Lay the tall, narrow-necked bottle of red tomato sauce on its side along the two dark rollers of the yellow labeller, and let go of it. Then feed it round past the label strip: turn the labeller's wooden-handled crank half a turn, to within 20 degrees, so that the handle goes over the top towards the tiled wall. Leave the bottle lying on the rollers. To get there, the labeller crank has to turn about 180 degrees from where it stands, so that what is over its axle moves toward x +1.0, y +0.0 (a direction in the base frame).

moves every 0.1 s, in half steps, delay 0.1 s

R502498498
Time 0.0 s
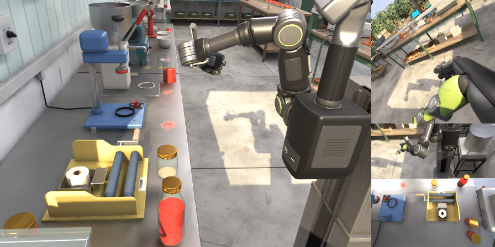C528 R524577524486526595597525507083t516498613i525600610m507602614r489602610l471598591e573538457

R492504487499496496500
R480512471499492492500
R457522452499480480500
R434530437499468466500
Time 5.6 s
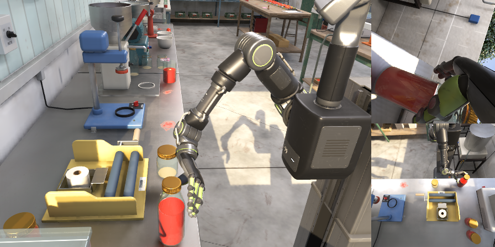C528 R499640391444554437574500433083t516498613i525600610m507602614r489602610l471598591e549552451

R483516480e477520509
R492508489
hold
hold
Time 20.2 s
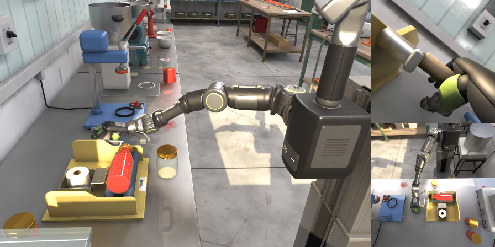C528 R418656490435574482426433495032t516526614i525574614m506574614r489574611l472575599e530601484

hold
R504494499t500495500i500505500m500505500r500506500l500505499
R508492501t500490500i500511500m500511500r500511500l500510498
R514482502t500485500i500515499m500516500r500516500l500513496
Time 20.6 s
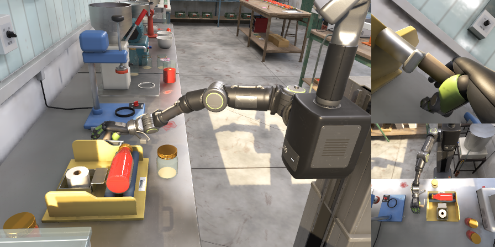C528 R419656490434573482426433495040t516522614i525578614m506578614r489579611l472579598e530600485

R521476503t500482500i500517498m500518500r500515500l499514495
R529462506t500481499i500518496m500518500r500514500l499514494
R538454509m500513500r500510499
R546438510l499507496
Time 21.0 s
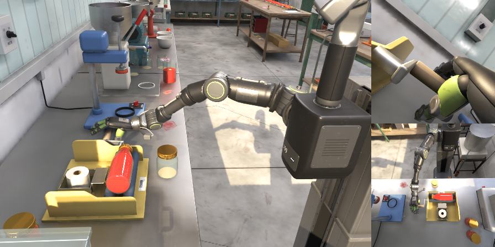C528 R423651492434573483426433495076t516504614i525595611m506598615r489596612l472592594e531592486

R550430509t500496500i500503499r500504499l499504498
R552424511
R550424509
R542428508
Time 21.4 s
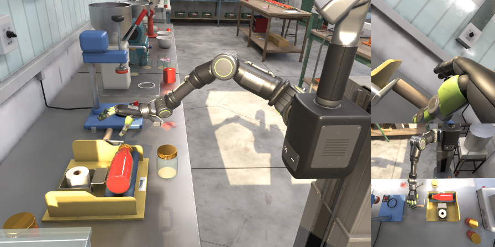C528 R432637494434573483426433495083t516498613i525600610m506602615r489599611l471597591e537575490

R533438507
R523452505
R516468502
R508482499
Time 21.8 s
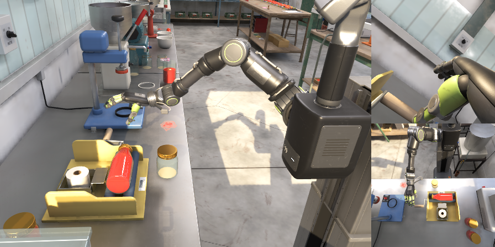C528 R438626496434573483426433495083t516498613i525600610m506602615r489600610l471597591e544563492

R504492499
hold
hold
hold
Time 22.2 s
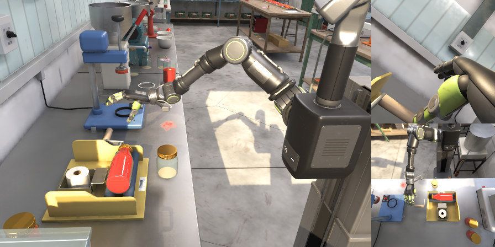C528 R439624496434573482426433495083t516498613i525600610m506602615r489600610l471597591e545561492

hold
hold
hold
hold
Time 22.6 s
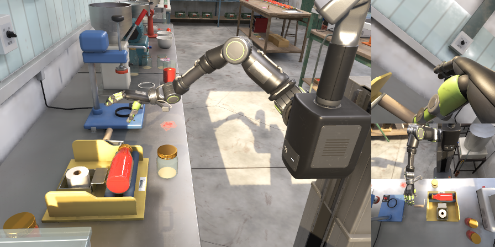C528 R439624496434573482426433495083t516498613i525600610m506602615r489600610l471597591e545561492

hold
hold
hold
hold
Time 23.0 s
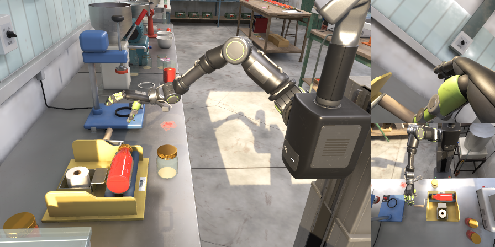C528 R439624496434573482426433495083t516498613i525600610m506602615r489600610l471597591e545562492

done
